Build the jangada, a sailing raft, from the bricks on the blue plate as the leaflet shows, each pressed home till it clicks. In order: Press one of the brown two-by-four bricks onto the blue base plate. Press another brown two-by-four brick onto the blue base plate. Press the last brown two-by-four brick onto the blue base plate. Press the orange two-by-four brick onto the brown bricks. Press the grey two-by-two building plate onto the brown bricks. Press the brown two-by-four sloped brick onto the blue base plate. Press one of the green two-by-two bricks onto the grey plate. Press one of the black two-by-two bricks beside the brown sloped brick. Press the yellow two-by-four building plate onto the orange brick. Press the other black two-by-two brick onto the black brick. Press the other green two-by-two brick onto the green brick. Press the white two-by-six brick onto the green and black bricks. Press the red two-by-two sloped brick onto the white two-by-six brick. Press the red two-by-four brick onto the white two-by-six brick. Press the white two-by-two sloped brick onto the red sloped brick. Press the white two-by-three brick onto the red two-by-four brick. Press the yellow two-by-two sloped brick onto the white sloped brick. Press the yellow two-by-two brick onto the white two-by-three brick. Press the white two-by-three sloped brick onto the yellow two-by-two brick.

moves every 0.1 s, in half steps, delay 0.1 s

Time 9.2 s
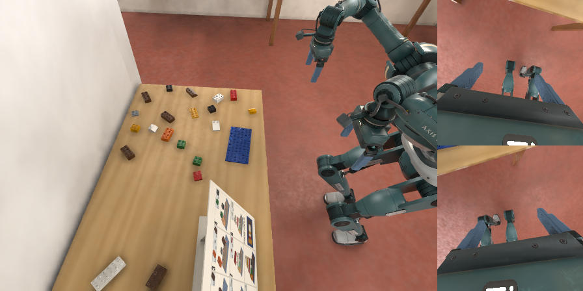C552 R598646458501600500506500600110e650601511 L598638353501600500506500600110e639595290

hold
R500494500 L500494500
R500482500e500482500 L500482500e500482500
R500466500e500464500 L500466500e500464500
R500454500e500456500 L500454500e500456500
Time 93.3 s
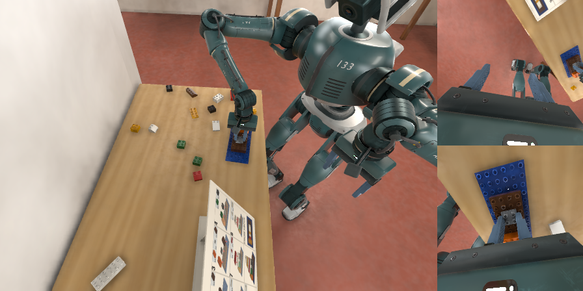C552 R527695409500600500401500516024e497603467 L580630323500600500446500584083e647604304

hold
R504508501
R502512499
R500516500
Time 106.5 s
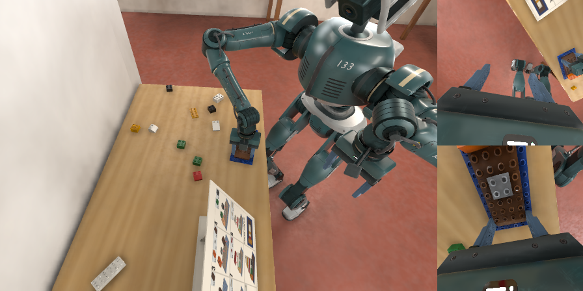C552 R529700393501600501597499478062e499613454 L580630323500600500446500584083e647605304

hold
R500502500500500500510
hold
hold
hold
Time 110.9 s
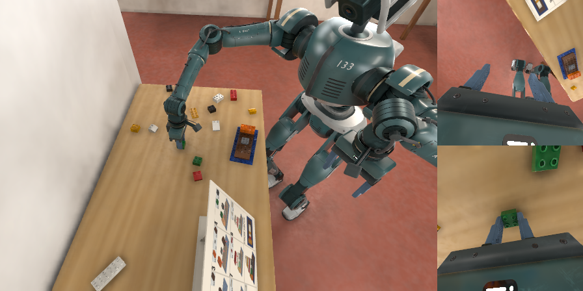C552 R465702407500600500484500401030e496616469 L580630323500600500446500584083e647605304

R513464502500508500500
R529460505500520500500
R556464510500538500500e499464532
R581474512500556500500e500462530
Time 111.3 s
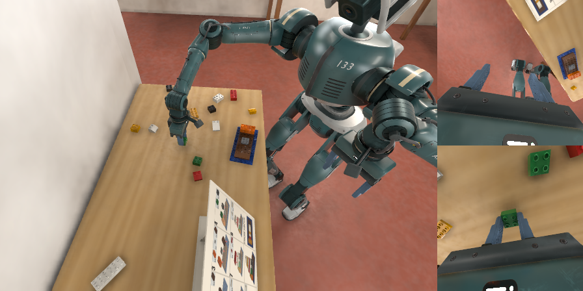C552 R468695407500600500477500403030e496613472 L580630323500600500446500584083e647605304

R602480513499570498500
R616484516501578497500
R620484517501582497500
R622484516499582498500e503476509
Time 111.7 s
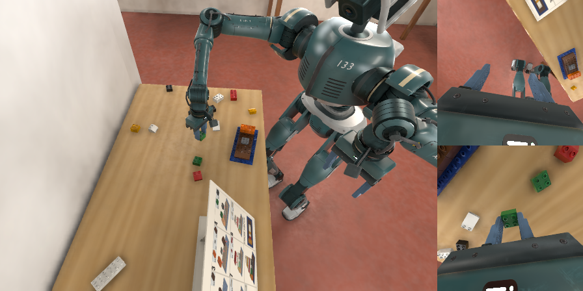C552 R489690410499600500434499425030e496606479 L580630323500600500446500584083e647605304

R620484517499582498500e504478499
R620486517501580497500e502484489
R612488516501574497500e500490483
R598492512500568500500e500494475
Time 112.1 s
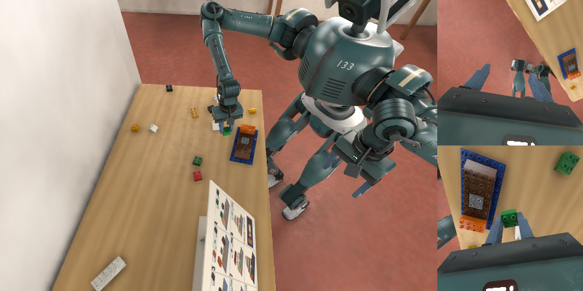C552 R516686413500600500403500477030e496601480 L580630323500600500446500584083e647605304

R577498509500554500500e500498470
R560504507499540498500e500504475
R536512504499524498500e498508484
R513516502499510498500
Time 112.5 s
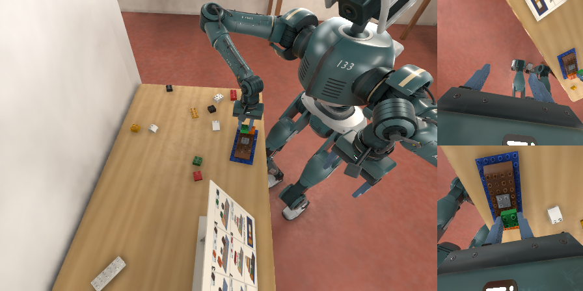C552 R534685415500600500402500520030e496601473 L580630323500600500446500584083e647604304

R503514501
hold
R500502500
hold
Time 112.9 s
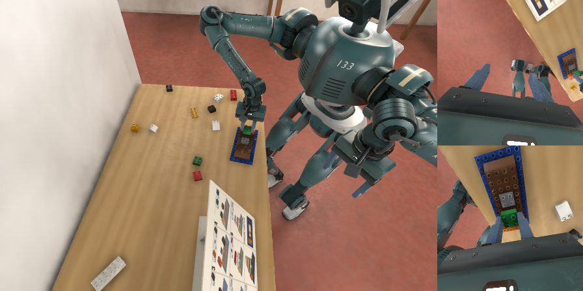C552 R535688416500600500402500522030e496602473 L580630323500600500446500584083e647604304

hold
R499510498
R499520498503500501500
R500520500
R498514501
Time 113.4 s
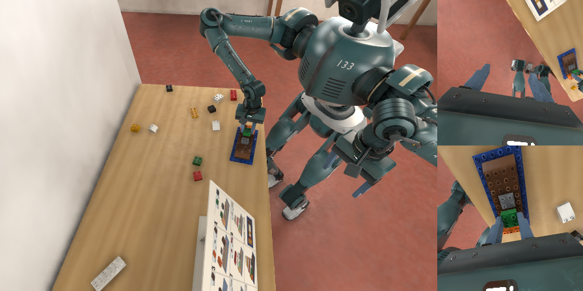C552 R535691415500600501402500522030e496604471 L580630323500600500446500584083e647604304

R501512504
R501510504
R501508502
R500506500
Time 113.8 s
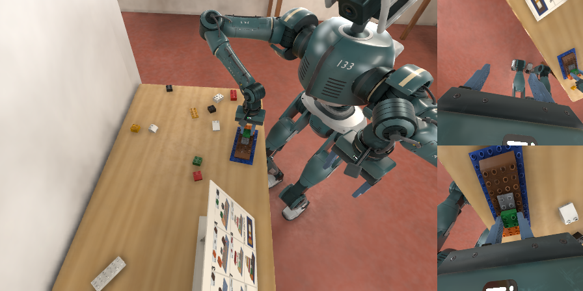C552 R535693416500600501402500522030e496605471 L580630323500600500446500584083e647604304

R500506500
R500506500
R500504500
hold
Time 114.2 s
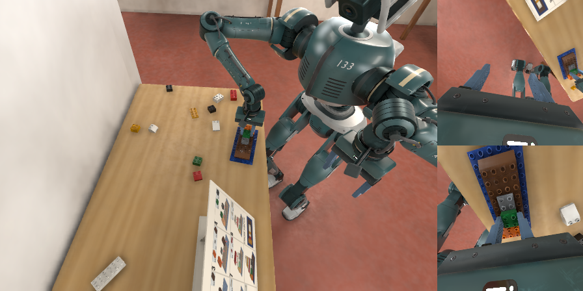C552 R535694416500600501403500522030e496606471 L580630323500600500446500584083e647604304

hold
R500510500499502498500
R500518500
R500520500499500496500
R500518500
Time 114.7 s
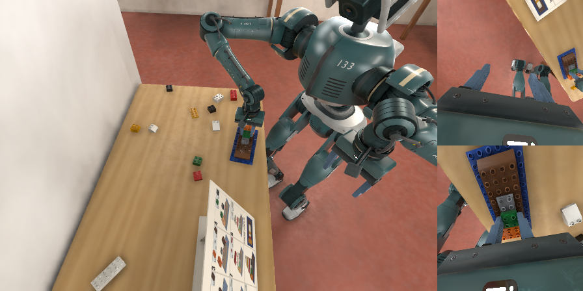C552 R535695416501600501403500523030e496607471 L580630323500600500446500584083e647604304

R500518500500500500500
R500516500501500502500
R500510500
R500504500500500500500
hold
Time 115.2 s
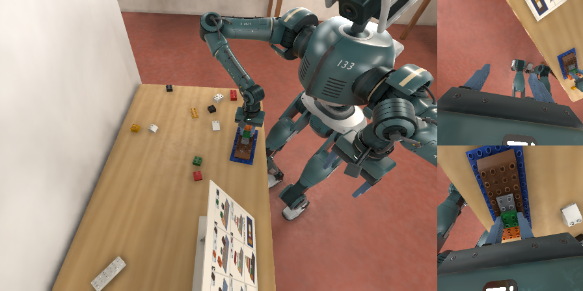C552 R535695416500600501403500523030e496607471 L580630323500600500446500584083e647605304

hold
R500500500
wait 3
R500500500500500500522
hold
hold
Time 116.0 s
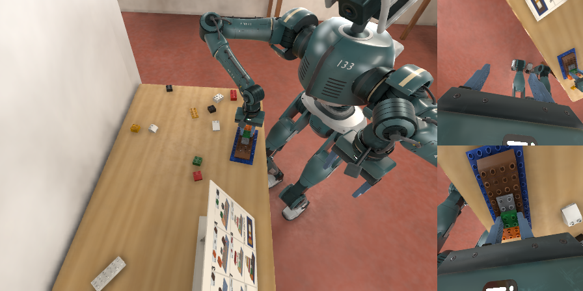C552 R535695416500600501403500523034e496607471 L580630323500600500446500584083e647604304

hold
hold
hold
hold
R500490500
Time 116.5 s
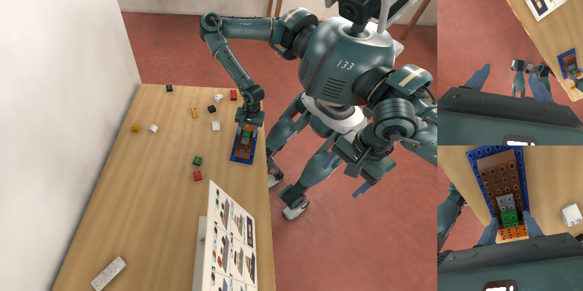C552 R535695416500600501403500523052e496607471 L580630323500600500446500584083e647604304

R498476501
R487468511499498498500
R473466525499496498500
R446476546500492500500
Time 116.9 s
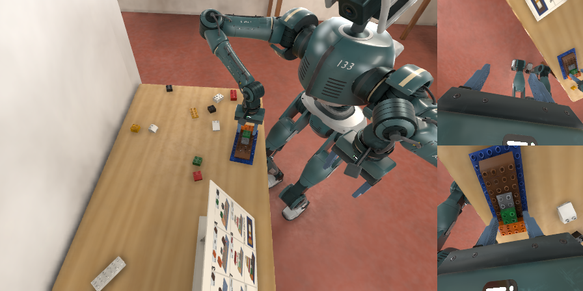C552 R533690418501600500402501522052e496604478 L580630323500600500446500584083e647604304

R422488568501490502500
R410500581500488500500e524498621
R406504582500488500500
R404504583500486500500e540526613
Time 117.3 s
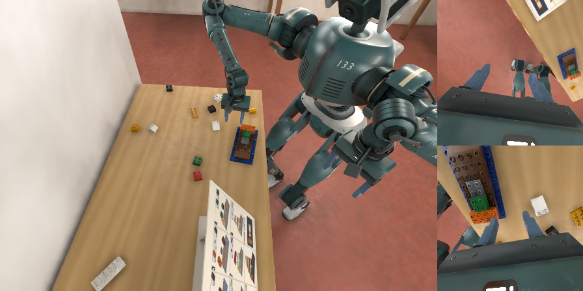C552 R519687430501600500401501515052e499603497 L580630323500600500446500584083e647605304

R402506583501486502500
R402508583501486502500
R402506583501486502500
R402504583501488502500
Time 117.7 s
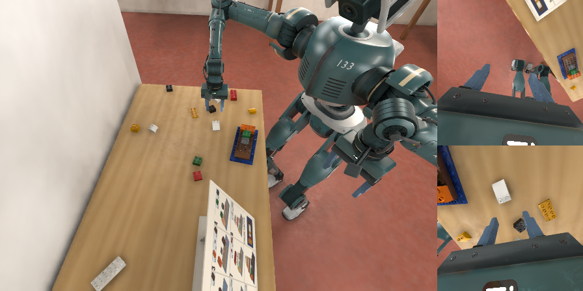C552 R495689451501600500400501504052e510609522 L580630323500600500446500584083e647604304

R402506583501488502500
R402506583503486501500
R402506583503486501500
R402504583500486500500e503500501
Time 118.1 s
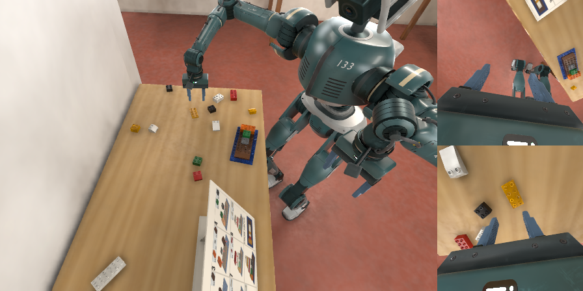C552 R476690468500600500400500496052e514611527 L580630323500600500446500584083e647604304

R404506583500486500500e492494490
R403506581501486502500
R405506578501486504500
R414506569501488502500
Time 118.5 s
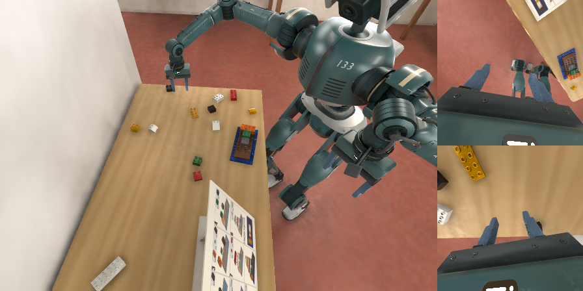C552 R453692489501600500401501484052e512611524 L580630323500600500446500584083e647605304

R431508556501490502500
R455512535
R478518516501498502500
R492514503
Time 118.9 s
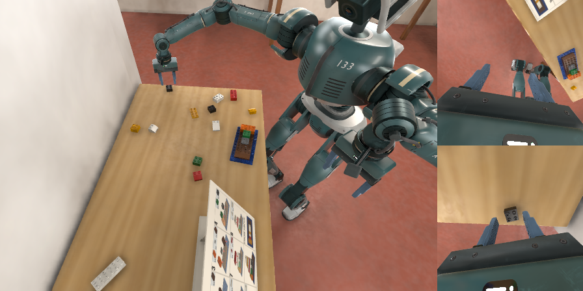C552 R440694499500600500402500479052e508613518 L580630323500600500446500584083e647605304

hold
hold
hold
R503514501
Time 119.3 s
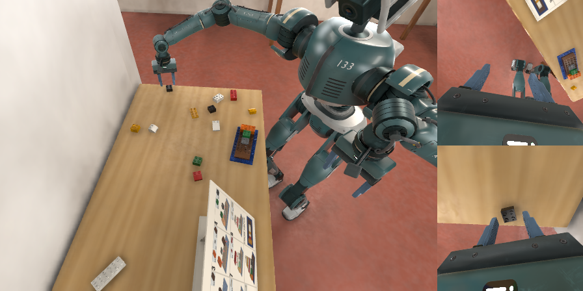C552 R440695500500600500402500479052e507613518 L580630323500600500446500584083e647605304

R505528502500498500500
R505534502
R500528500e494502489
R500516500e495498491
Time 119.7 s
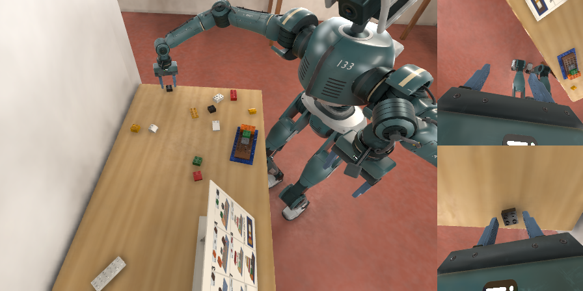C552 R441700500500600500403500478052e507615517 L580630323500600500446500584083e647605304

Re499498498
hold
hold
R500500500500500500460
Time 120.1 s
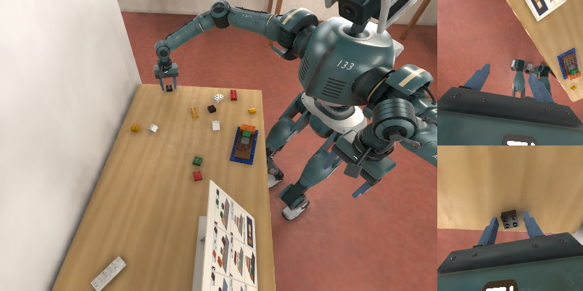C552 R441702500500600500403500478052e507615516 L580630323500600500446500584083e647605304

R500500500500500500460
R500500500500500500460
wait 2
R500500500500500500460
R500500500500500500465
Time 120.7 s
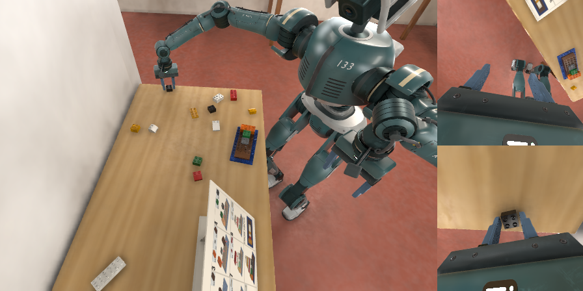C552 R441702500500600500403500478031e507615516 L580630323500600500446500584083e647605304

hold
R500498500
R500486500
R501474497
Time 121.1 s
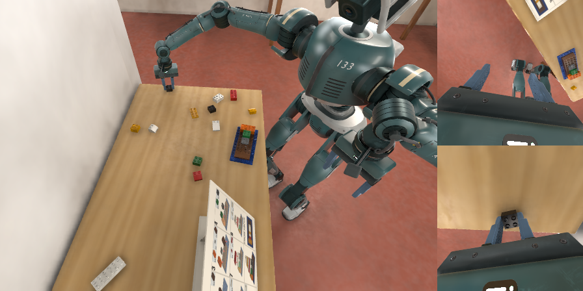C552 R441701500500600500403500478030e507614517 L580630323500600500446500584083e647605304

R512464487
R528462471500504500500
R551470446500508500500
R571482424499510498500
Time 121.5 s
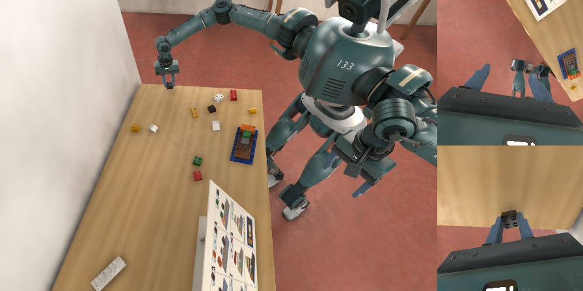C552 R443695497500600500402500479030e509612520 L580630323500600500446500584083e647605304

R579488413499510498500
R583492409499512498500
R584494409499512498500
R586496408499512498500
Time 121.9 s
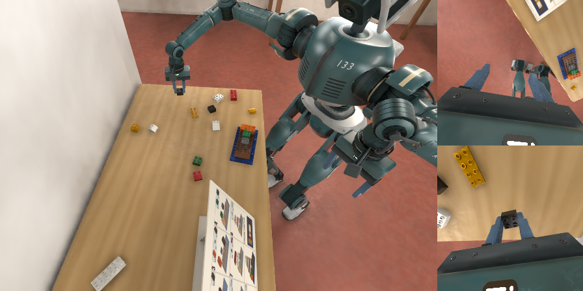C552 R460692479500600500401500487030e513611525 L580630323500600500446500584083e647605304

R586496408499512498500
R584494409500512500500
R584494407500512500500
R584496409499512498500e467486448
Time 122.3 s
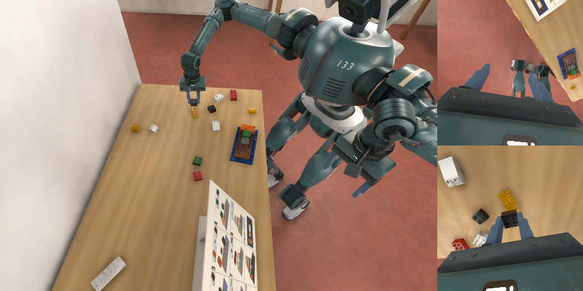C552 R480690456499600500400499497030e508610519 L580630323500600500446500584083e647605304

R584496409499514498500
R584494409499514498500
R584496409499512498500e466492415
R583494409500512500500
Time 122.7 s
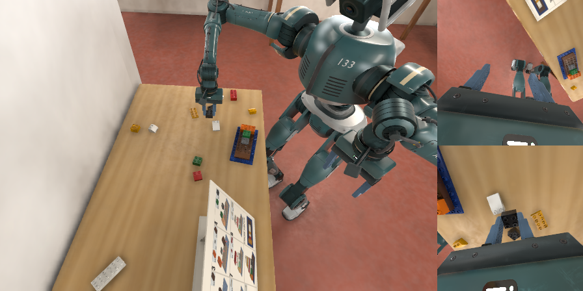C552 R499689435500600500400500506030e500607503 L580630323500600500446500584083e647604304

R583492409500512500500
R584494409497512499500
R583498409497512499500e489498385
R579498413500512500500
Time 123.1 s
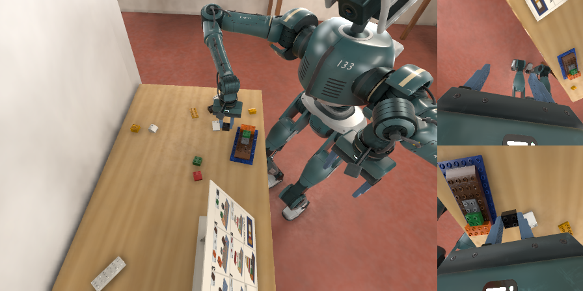C552 R517688415500600500401500515030e496607479 L580630323500600500446500584083e647604304

R569502425500510500500
R553508441499508498500
R529514467
R511516488498502501500
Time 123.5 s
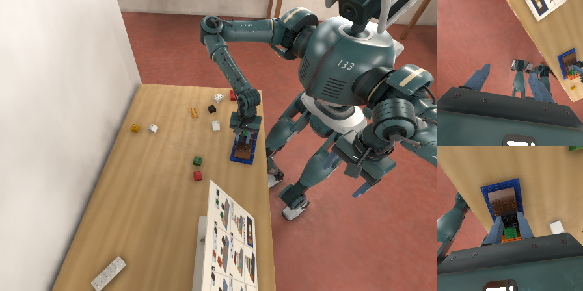C552 R530688401500600501402500522030e497608463 L580630323500600500446500584083e647604304

R501512497
R500506500
R500504500
hold
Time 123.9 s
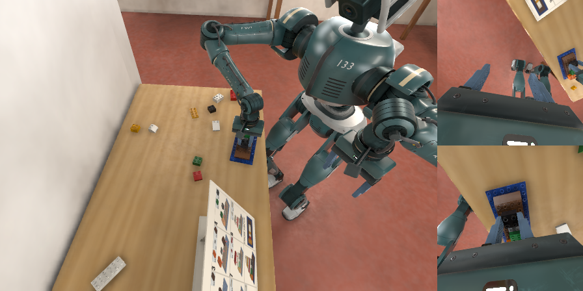C552 R531691399500600500403500522030e497610461 L580630323500600500446500584083e647604304

hold
hold
R499506503501500497500
R499512503
R499512503
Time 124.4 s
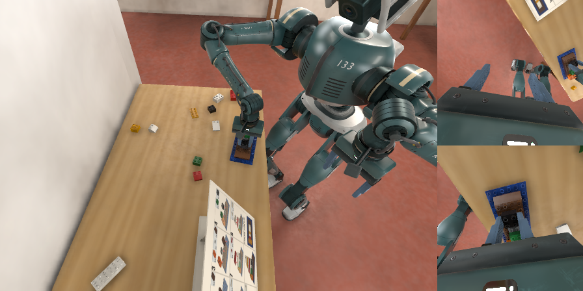C552 R531692400501600501403501522030e497611461 L580630323500600500446500584083e647604304

R501508502
R501506502
R500506500
R500504500
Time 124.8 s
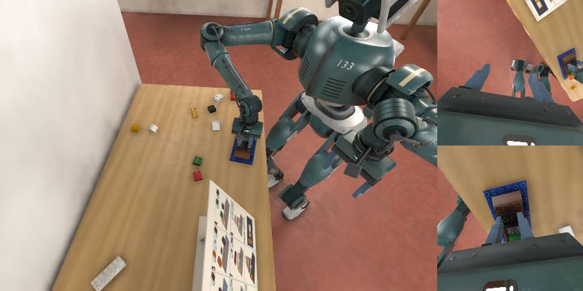C552 R531694400501600501403501522030e497612461 L580630323500600500446500584083e647604304

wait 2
R498502501
R498506501502500499500
R498512501
R498516501
